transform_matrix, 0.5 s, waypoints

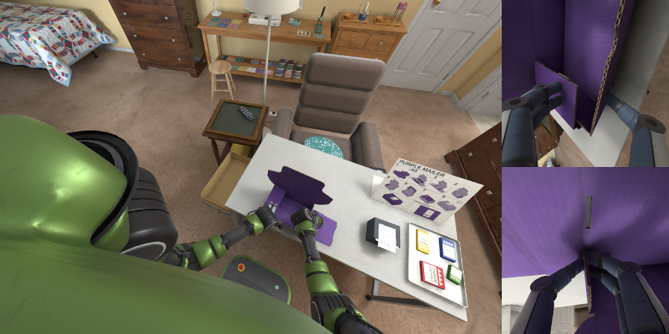R 507 -116 742, 47 7 -88, -4 100 6, 0, tips 0 -8 145, 12 7 144, -12 7 146. L 422 76 782, 69 1 -72, -72 0 -69, 61, tips 0 37 145, 12 -41 146, -12 -41 146. Base. Camera 89 31 1713, 49 24 -84, 44 -90 0
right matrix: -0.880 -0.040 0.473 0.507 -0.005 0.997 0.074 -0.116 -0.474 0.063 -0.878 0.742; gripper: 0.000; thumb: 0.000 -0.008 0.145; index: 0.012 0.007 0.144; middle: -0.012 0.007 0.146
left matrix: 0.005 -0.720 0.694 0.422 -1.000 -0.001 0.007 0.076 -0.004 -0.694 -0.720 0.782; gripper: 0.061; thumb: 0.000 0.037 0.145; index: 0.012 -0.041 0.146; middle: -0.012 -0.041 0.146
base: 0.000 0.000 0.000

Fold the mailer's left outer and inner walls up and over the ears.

right matrix: -0.883 -0.044 0.467 0.506 -0.011 0.997 0.072 -0.117 -0.469 0.059 -0.881 0.735; thumb: 0.000 0.012 0.135; index: 0.012 -0.006 0.140; middle: -0.012 -0.006 0.139
left matrix: -0.012 -0.739 0.674 0.423 -1.000 0.010 -0.008 0.085 -0.001 -0.674 -0.739 0.786; gripper: 0.040; thumb: 0.000 0.032 0.144; index: 0.012 -0.035 0.146; middle: -0.012 -0.034 0.146
